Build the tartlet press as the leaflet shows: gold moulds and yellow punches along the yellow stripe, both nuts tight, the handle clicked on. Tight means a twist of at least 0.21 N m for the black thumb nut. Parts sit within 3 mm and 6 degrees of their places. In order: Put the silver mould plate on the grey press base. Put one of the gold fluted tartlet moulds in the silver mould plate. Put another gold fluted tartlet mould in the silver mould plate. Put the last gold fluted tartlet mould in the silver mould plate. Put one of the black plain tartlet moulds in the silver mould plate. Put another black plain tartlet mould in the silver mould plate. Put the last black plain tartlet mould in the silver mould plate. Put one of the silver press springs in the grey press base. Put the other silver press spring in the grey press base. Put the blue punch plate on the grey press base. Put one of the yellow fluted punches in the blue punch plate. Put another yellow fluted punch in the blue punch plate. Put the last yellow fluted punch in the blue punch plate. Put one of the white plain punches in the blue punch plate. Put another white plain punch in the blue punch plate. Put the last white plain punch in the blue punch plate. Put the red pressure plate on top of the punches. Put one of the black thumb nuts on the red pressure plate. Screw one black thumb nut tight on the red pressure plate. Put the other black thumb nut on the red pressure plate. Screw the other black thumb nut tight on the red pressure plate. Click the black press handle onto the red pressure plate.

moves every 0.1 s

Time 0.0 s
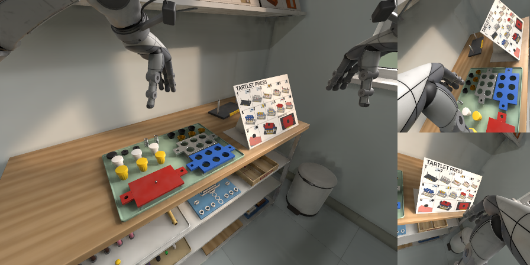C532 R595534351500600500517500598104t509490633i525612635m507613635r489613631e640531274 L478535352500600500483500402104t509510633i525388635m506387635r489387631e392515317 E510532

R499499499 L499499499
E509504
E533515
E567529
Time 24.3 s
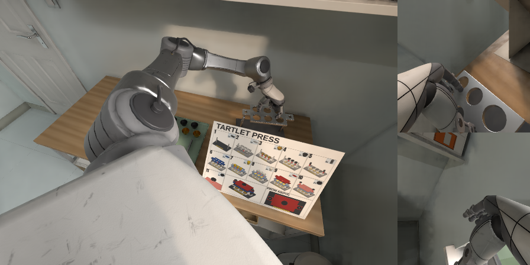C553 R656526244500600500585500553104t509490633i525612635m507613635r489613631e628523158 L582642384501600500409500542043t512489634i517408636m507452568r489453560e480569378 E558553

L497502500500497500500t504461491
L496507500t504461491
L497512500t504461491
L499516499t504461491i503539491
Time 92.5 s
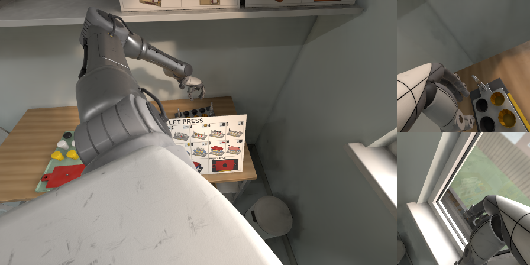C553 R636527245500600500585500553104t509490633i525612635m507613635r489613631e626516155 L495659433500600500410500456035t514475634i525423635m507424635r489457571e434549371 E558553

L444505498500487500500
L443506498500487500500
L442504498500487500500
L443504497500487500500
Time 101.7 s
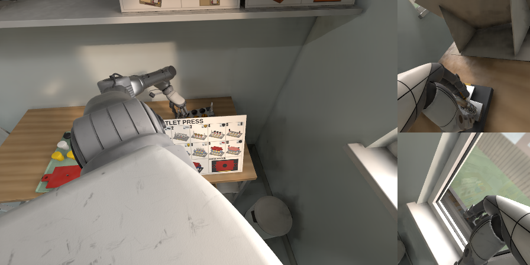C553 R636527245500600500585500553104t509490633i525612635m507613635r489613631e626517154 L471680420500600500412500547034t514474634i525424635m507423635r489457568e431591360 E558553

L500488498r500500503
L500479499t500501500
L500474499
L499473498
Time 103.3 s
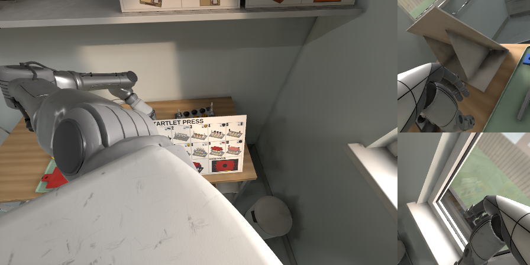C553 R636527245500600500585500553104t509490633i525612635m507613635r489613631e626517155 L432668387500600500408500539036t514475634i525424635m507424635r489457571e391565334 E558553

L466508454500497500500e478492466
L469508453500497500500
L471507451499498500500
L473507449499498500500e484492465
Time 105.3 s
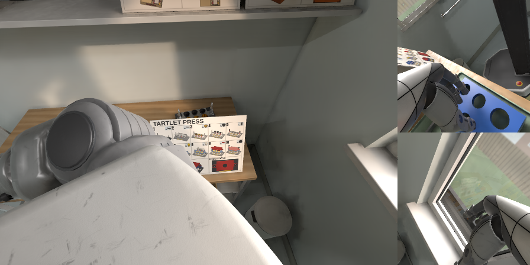C553 R637528245500600500585500553104t509490633i525612635m507613635r489613631e626517155 L404683334500600500405500530044t513485636i524411638m504437626r489457571e380583275 E558553

Lt496525497i494477496m503515459
Li495487497
Lm500502490
Lm500501494
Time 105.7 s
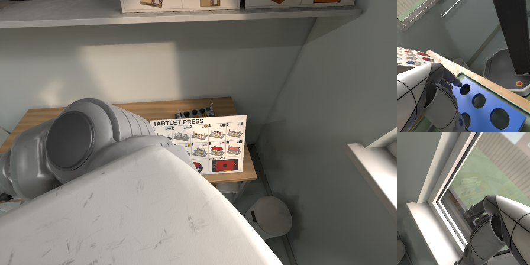C553 R637528245500600500585500553104t509490633i525612635m507613635r489613631e626517155 L404683334500600500405500530072t509509633i517388634m507452586r489457571e380583275 E558553

Lt500501500m500500495
hold
hold
hold
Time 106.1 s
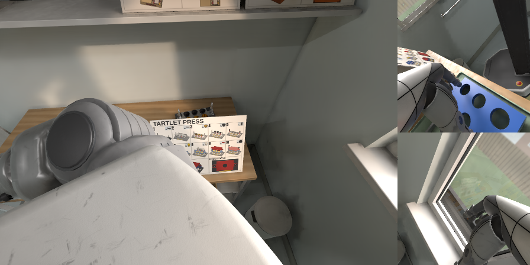C553 R637528245500600500585500553104t509490633i525612635m507613635r489613631e626517155 L404683334500600500405500530074t509510633i517388634m507453580r489457571e380583275 E558553

L499505500e504510498
L499512500t500498500i499506501e509521496
L500515500t501495501i500509501e509521498
L500514500t501492501i500511501
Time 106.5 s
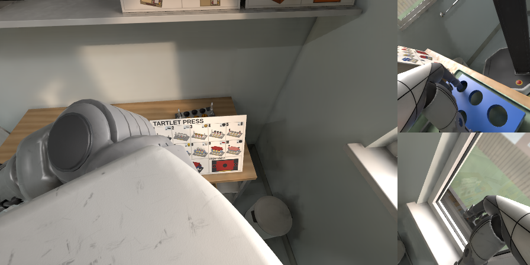C553 R637527245500600500585500553104t509490633i525612635m507613635r489613631e626517156 L403688335500600500405500530066t509506634i516396635m507453580r489457571e383589274 E558553

L500509499500496500500t501491500i500510500
L499503499500492500500t502490500i500510500
L499500499500493500500t502490500i500509500
Lt502490500i500505500
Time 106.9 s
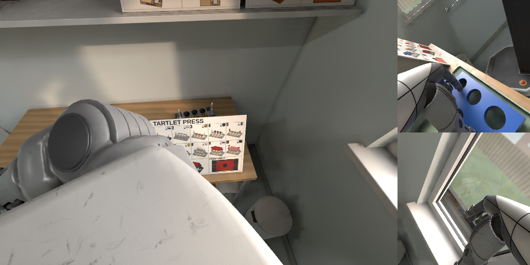C553 R637527245500600500585500553104t509490633i525612635m507613635r489613631e626517156 L403690335500600500402500522051t511496634i516406635m507453580r489457571e384591273 E558553

Lt500493500i500507500
Lt501478499i502523498m500500497r500500497
Lt502464496i503538494
Lt502459494i503541492m500500497r500500497
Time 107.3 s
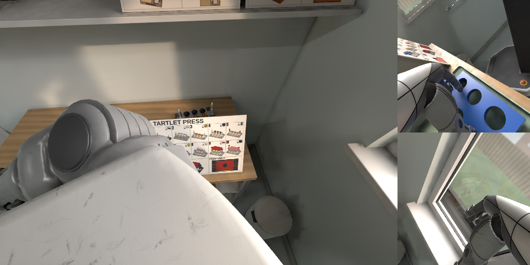C553 R637527245500600500585500553104t509490633i525612635m507613635r489613631e626517155 L404690334500600500402500522048t511494634i517408635m507453577r489457568e384591273 E558553

L499499499t503457492i503542490m500500497r500500497
Lt503456492m500500497r500500497
Lt503457492m500500497r500500497
Lt503457492i505541491m500500497r500499497
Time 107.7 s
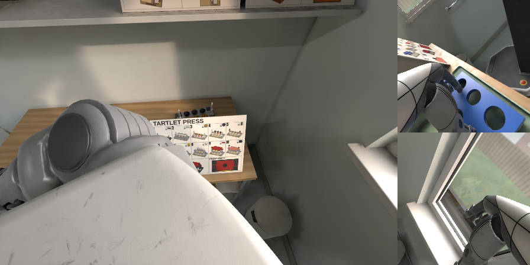C553 R637527245500600500585500553104t509490633i525612635m507613635r489613631e626517155 L403690334500600500402500522047t511494634i515408635m507453574r489456565e384591273 E558553

Lt502458492m500500497r500499497
Lt502459493i505540492m500500497r500499497
L500494500t502461494i504538492m500500497r500499498
L500485500t501462494m500499497e498495494
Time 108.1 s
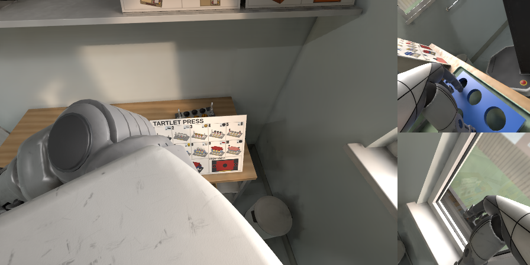C553 R637527245500600500585500553104t509490633i525612635m507613635r489613631e626517155 L403689335500600500402500522047t511494634i517408635m507453570r489455561e384591273 E558553

L503477509t502462494i503537493r500498499e502502494
L509473523t502462494e508515501
L515476536t502463495e507516517
L518483545t502462494
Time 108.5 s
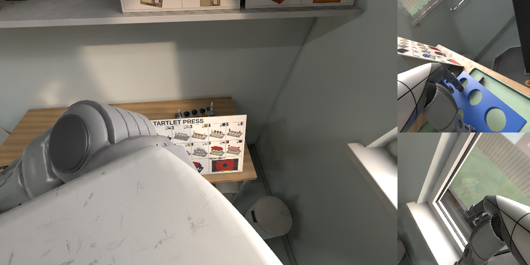C553 R637527245500600500585500553104t509490633i525612635m507613635r489613631e626517156 L408678346500600500402500522048t511494634i519408636m507452568r489453560e385595274 E558553

L520487549500499500500t502462494
L520488550t502461494i501538492
L520488549t502461494
L521488549t502461494
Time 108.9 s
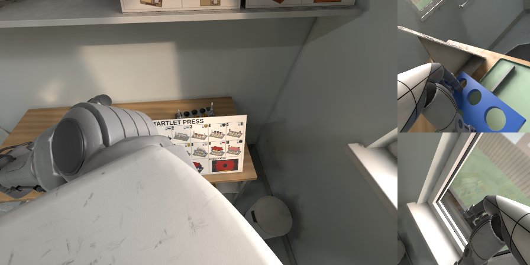C553 R637527245500600500585500553104t509490633i525612635m507613635r489613631e626517155 L417674367500600499402501521048t511494634i516408635m507452568r489453560e387597292 E558553

L523488547t502462494i503537493
L525487546501499500500t502462494
L528487544t502462494
L531487542501498501500t502463494i504536493
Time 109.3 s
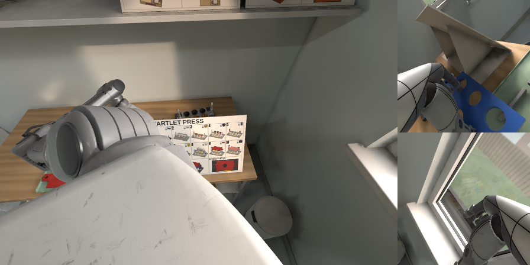C553 R637527245500600500585500553104t509490633i525612635m507613635r489613631e626517155 L426670384501600499402501520048t511494634i516408635m507452568r489453560e393598310 E558553

L534487540t502463494
L536486537501498500500t502463495i503536493
L540486533501497500500t502463495
L542486531501497500500t502463495
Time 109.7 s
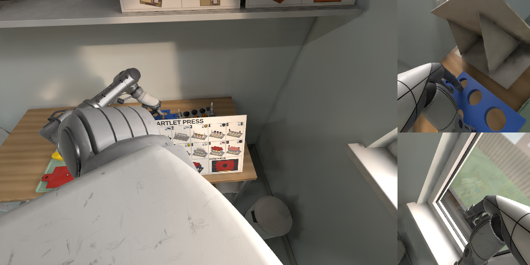C553 R636527245500600500585500553104t509490633i525612635m507613635r489613631e626517155 L444664402500600499401500517048t511494634i517408636m507452568r489453560e400599325 E558553

L544486529501497500500t502463495
L546487526501497499500t502462494i502537493
L548487522501497499500t502461494
L549487520501497500500t502461494
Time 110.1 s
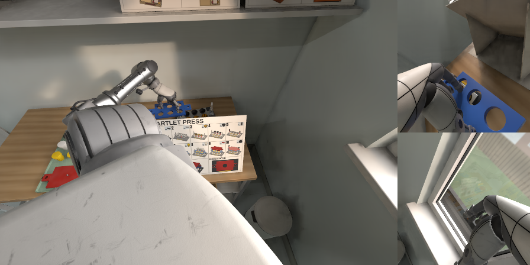C553 R636527245500600500585500553104t509490633i525612635m507613635r489613631e626517155 L464660413500600500401500512048t511494634i516408635m507452568r489453560e410600337 E558553

L549487519501496500500t502461494
L549487519501496500500t502462494
L550490518500496499500t502462494
L550495518500496499500t502462494
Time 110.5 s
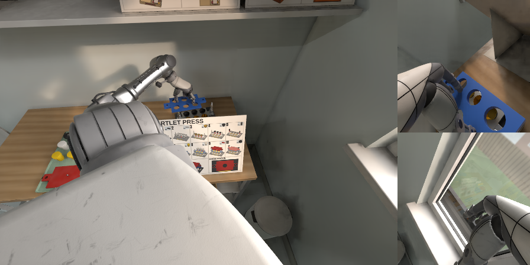C553 R636527245500600500585500553104t509490633i525612635m507613635r489613631e626517155 L485656422500600499400500507048t511494634i516408635m507452568r489453560e422601347 E558553

L543504516t502462494
L529514510501498500500t502462494
L515517504t502462494
L505509500t502463494
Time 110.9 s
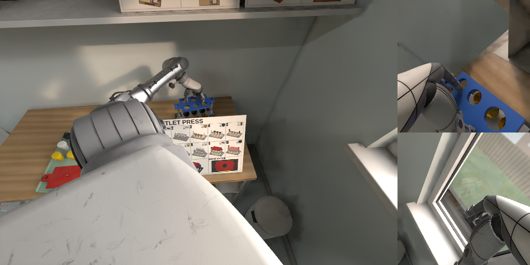C553 R636527245500600500585500553104t509490633i525612635m507613635r489613631e625517154 L495662426499600499400499504048t511494634i516408635m507452568r489453560e433604352 E558553

Lt502463494i504536493
Lt502463494
Lt501463495
Lt501464495
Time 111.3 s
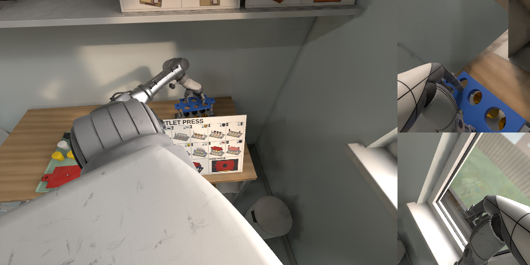C553 R636527245500600500585500553104t509490633i525612635m507613635r489613631e626517154 L496662426500600500400500504048t511494634i518408636m507452568r489453560e433604352 E558553

Lt501464495
L500498498t501464495
Lt502463495
Lt502463495
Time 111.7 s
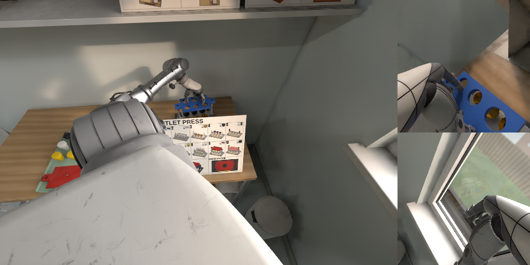C553 R636527245500600500585500553104t509490633i525612635m507613635r489613631e626517154 L496662426500600500400500504048t511494634i518408636m507452568r489453560e433604352 E558553

Lt502463495
Lt502462495i502537493
Lt502462494
L500501499501499500500t502461494i502537492
L501504499501497499500t502460494i502539492
L501508498t502460494
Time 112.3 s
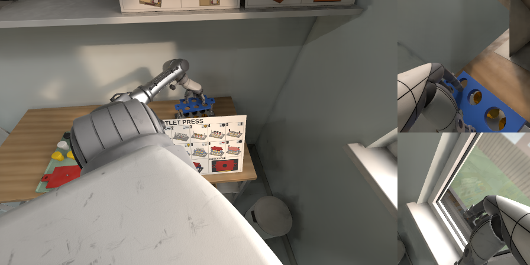C553 R636527245500600500585500553104t509490633i525612635m507613635r489613631e626517154 L496663426500600500400500502048t511494634i517408636m507452568r489453560e433605351 E558553

L500512498500499500500t502460494
L499514499t503460494i503538492
L500515499t503461494
L500516498t503461494
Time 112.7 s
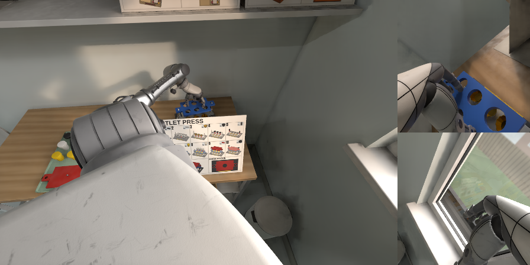C553 R636527245500600500585500553104t509490633i525612635m507613635r489613631e626517154 L496669426500600500400500501048t511494634i518408636m507452568r489453560e435608351 E558553

L499517498t501470497i501529496
L499516499t500489500i500510500
L500511499t500501500i500499500
hold
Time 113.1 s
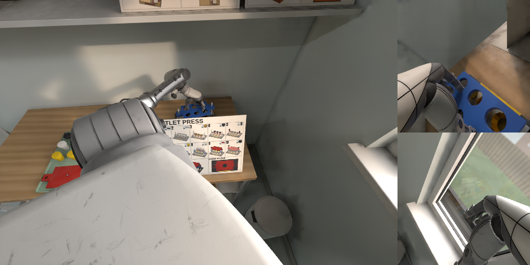C553 R636527245500600500585500553104t509490633i525612635m507613635r489613631e626517155 L496675426500600500400500502049t511495634i518408636m507452568r489453560e438610351 E558553

Li500499500
Lt500500501
L499499499t499502500i499498500
Lt499506500i499492500m500501503r500501503
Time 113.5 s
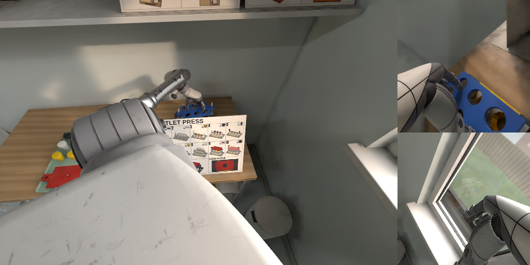C553 R636527245500600500585500553104t509490633i525612635m507613635r489613631e626517155 L496676426500600500400500502052t511497634i518405636m507452568r489453560e438610351 E558553

L500499499t498510499i498487499m500501507r500501505
Lt499510499i498486498m500502508r500501506
Lt499504500i498490499m500500507r500501506
L500497498i500498500m500500505r500502505
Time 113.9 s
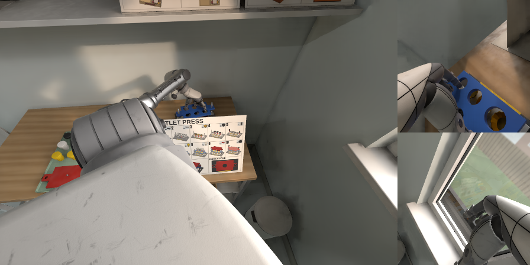C553 R636527245500600500585500553104t509490633i525612635m507613635r489613631e626517154 L496676426500600500400500501070t509508633i516389634m507454577r489455567e438610351 E558553

L499489498t500498500i500503501r500502504
L498479498
L492468496m500500501
L484463491
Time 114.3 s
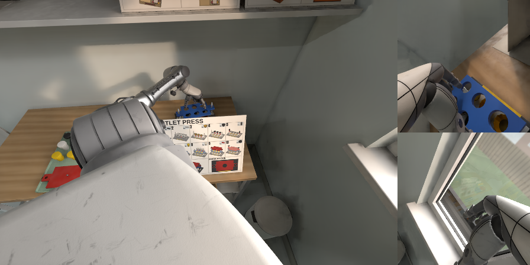C553 R636527245500600500585500553104t509490633i525612635m507613635r489613631e625517154 L495669425500600501400500501067t509506633i516392635m507453580r489457571e434607350 E558553

L471468484
L459479479500499500500
L452491476
L450500475499499500500
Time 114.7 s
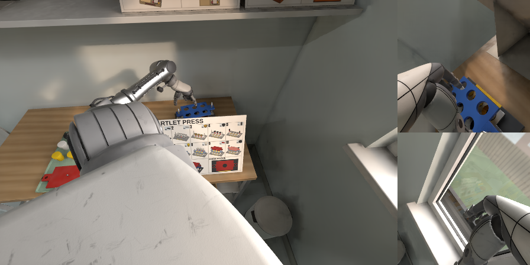C553 R636527245500600500585500553104t509490633i525612635m507613635r489613631e626517155 L482659419500600501400500500067t509506633i516392635m507453580r489457571e418603342 E558553

L451505474
L451506474499499500500
L451505474
L451505475499498500500
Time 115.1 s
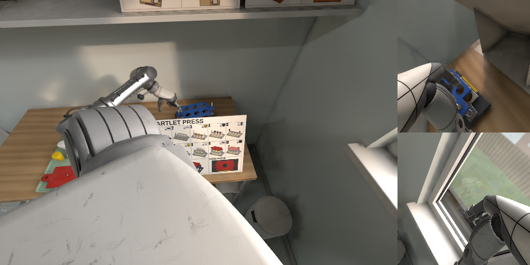C553 R636527245500600500585500553104t509490633i525612635m507613635r489613631e626517155 L459662408500600501400500499067t509506633i516392635m507453580r489457571e405602329 E558553

L451505475499498500500
L451506475500498500500
L451506475500497500500
L451505475500496501500
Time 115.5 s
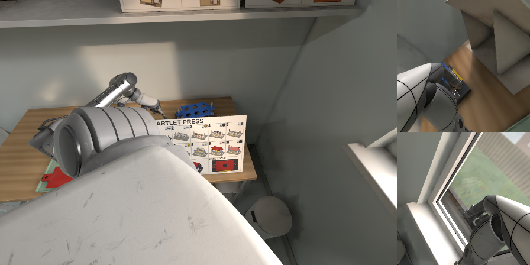C553 R636527245500600500585500553104t509490633i525612635m507613635r489613631e626517155 L439664398501600501400501495067t509506633i516392635m507453580r489457571e396600316 E558553

L451505475499495501500
L452505475499495500500t500497500i500503500
L452505475500495500500t501494500i500507500
L451506475500494500500t501491500i500509500
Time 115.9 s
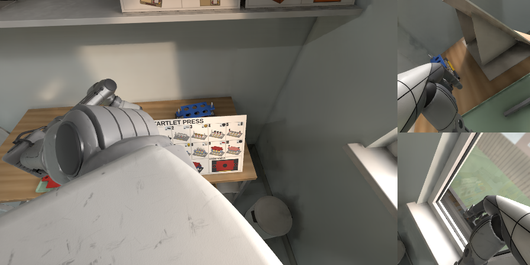C553 R637527245500600500585500553104t509490633i525612635m507613635r489613631e626517155 L418667388501600501401501488061t510502634i516396635m507453580r489457571e390598304 E558553

L451506475500493500500t501490500i500510500
L452505475500493501500t501490500i500510500
L452505475499492501500t502490500i500510500
L452505476500492500500t501495500i500506500
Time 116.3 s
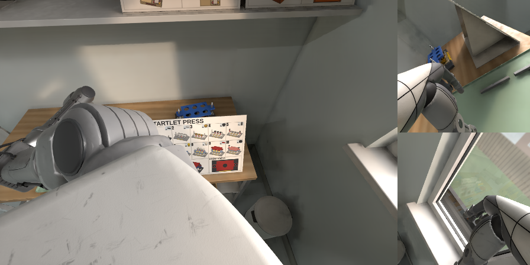C553 R637527245500600500585500553104t509490633i525612635m507613635r489613631e626517155 L401669379500600501402500479045t512491634i516408635m507453580r489457571e387596294 E558553

L451505475500491500500t501496500i500505500
L451505475500491501500i500504500
L451505475500491501500t501485499i502515499m500500498r500500498
L451506475500491501500t500499500i500501500m500499500r500500501
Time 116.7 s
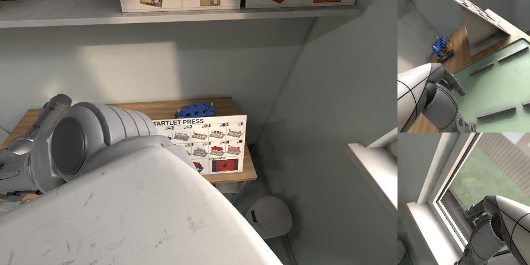C553 R637527245500600500585500553104t509490633i525612635m507613635r489613631e626517155 L378672368501600501406501465031t513483634i517418635m507453580r489457571e385595288 E558553

L451506475500490500500t500499500i500501500r500500501
L454506476500491500500t499505501i499493501m500500501
L463510481499493501500
L473513486499495501500
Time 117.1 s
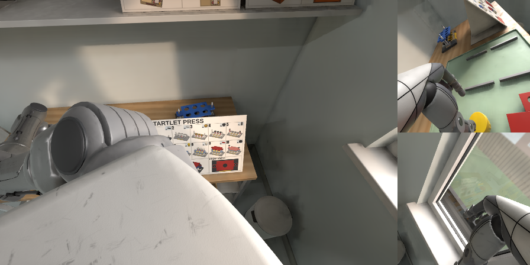C553 R637527245500600500585500553104t509490633i525612635m507613635r489613631e627517156 L359675359501600501412501453033t513484634i516415636m507453580r489457572e385594289 E558553

L486509493500497501500
hold
hold
hold
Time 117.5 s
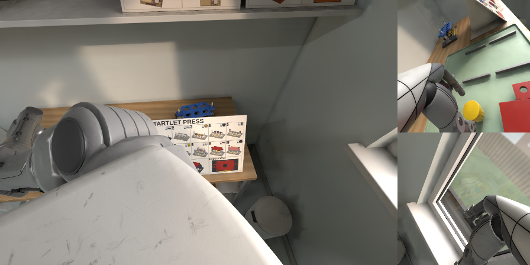C553 R637527245500600500585500553104t509490633i525612635m507613635r489613631e626517155 L355678357500600501413501451034t513484634i516415636m507453580r489457572e386594290 E558553

L500505500
L500511500t501496500i500502500
L500514501499500501500t501493500i500506500
L500513500t502490500i500509500
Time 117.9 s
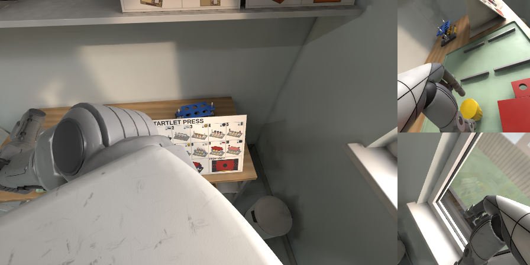C553 R637527245500600500585500553104t509490633i525612635m507613635r489613631e626517155 L355682358500600500413500451029t513480634i516417636m507453580r489457572e387596293 E558553

L500508499t501494500
Lt501496500i500507500
L500499499t500499499i500505499
Lt500493498i501510498m500500498r500500498
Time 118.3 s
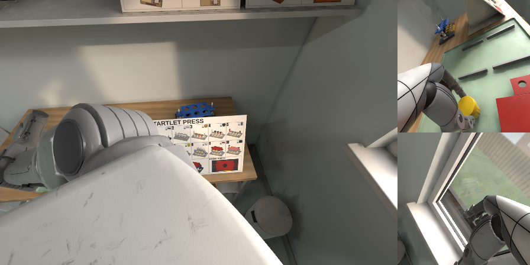C553 R637527245500600500585500553104t509490633i525612635m507613635r489613631e626517155 L355684357499600500413499451022t514476634i516423636m507453580r489457572e388597295 E558553

Lt501487497i502514497m500500496r500500497
Lt501485497i502514497r500500497
L500499500t501484497i501514497m500500497r500500497
L499499500t501484497m500500497r500500497
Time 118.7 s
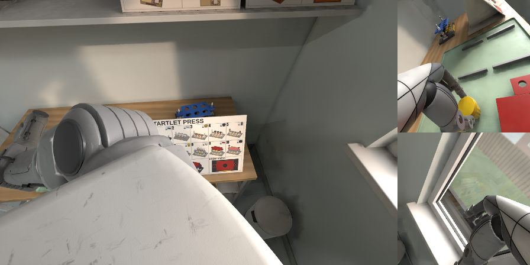C553 R637527245500600500585500553104t509490633i525612635m507613635r489613631e626517155 L355684358499600500413499451021t514476634i517425636m507453576r489457568e388597295 E558553

Lt501484497m500500497r500500497
Lt501485497m500500497r500500497
Lt501485497i502515496m500500497r500499497
Lt501485497m500500497r500499497
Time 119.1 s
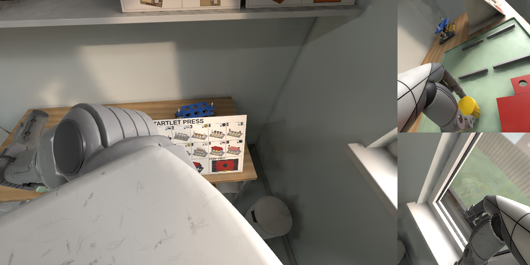C553 R637527245500600500585500553104t509490633i525612635m507613635r489613631e626517155 L355684358499600500413499451020t514475634i516424636m507453572r489456564e388597295 E558553

L503493500t501485497m500500497
L508481502501502500500t501485497m500499497r500499498
L519476507501504500500t501485497
L535479513500506499500t501485497m500499499r500499499e495494484
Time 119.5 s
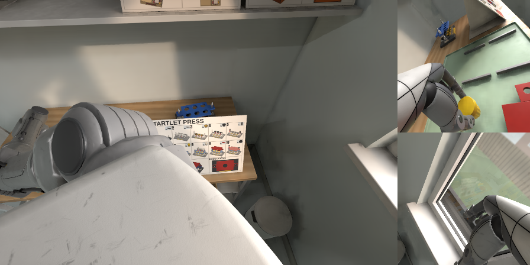C553 R637527245500600500585500553104t509490633i525612635m507613635r489613631e627517155 L359678359499600500412499453021t514476634i516425635m507452568r489455561e386595289 E558553

L547485519500508499500t501485497r500498499e497497492
L552490521500509499500t501485497
L552492522500510499500t501485497
L552493522500510499500t501485497
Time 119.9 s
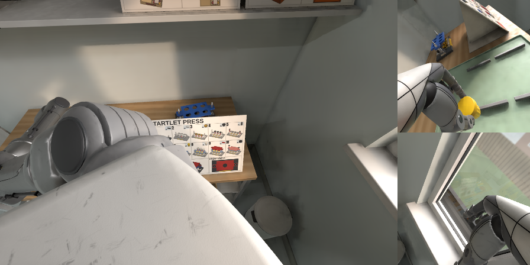C553 R637527245500600500585500553104t509490633i525612635m507613635r489613631e626517155 L380673368499600500406499465021t514476634i516425635m507452568r489453560e385595287 E558553

L551493522500510499500t501485497
L551493521501509499500t501485497
L551492521501509499500t501485497
L551492521500509499500t501485497
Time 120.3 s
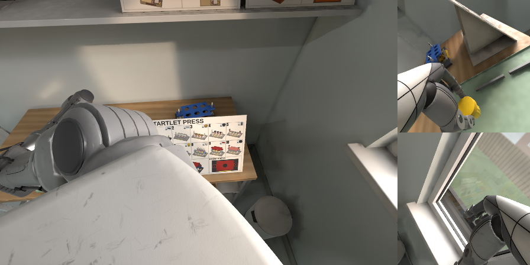C553 R637527245500600500585500553104t509490633i525612635m507613635r489613631e626517155 L401671378499600500402499478021t514476634i516425635m507452568r489453560e387597293 E558553

L552492521500510499500t501485497
L551492521500510500500t501485497
L551492521500509500500t500485497
L551492521500509499500t500485497
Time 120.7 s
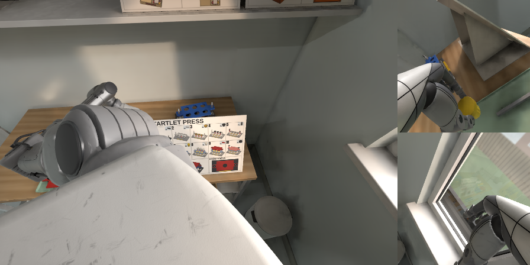C553 R637527245500600500585500553104t509490633i525612635m507613635r489613631e626517155 L423668387499600500400499492021t514476634i516425635m507452568r489453560e391599304 E558553

L551492521501510499500t500485497
L551492521501510499500t500485497i502514497
L551492521500509499500t500485497
L552492521500509500500t500484497
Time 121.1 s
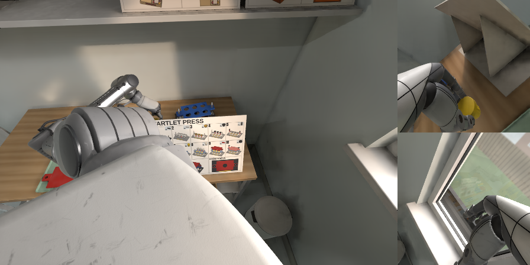C553 R637527245500600500585500553104t509490633i525612635m507613635r489613631e626517155 L442665395500600500400500505021t514476634i516425635m507452568r489453560e398601319 E558553

L551492521500509500500t501484497
L551492521501509499500t500485496
L551492521501509499500t500485496
L551492520501510500500t500485496
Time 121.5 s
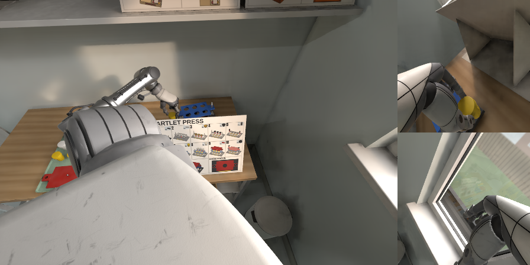C553 R636527245500600500585500553104t509490633i525612635m507613635r489613631e626517155 L467663405500600500402500520021t514475634i516424636m507452568r489453560e410602335 E558553

L551491521500510500500t500485497
L551491521500509500500t500485497
L552491521501509499500t500485497
L551491520501509499500t500485497
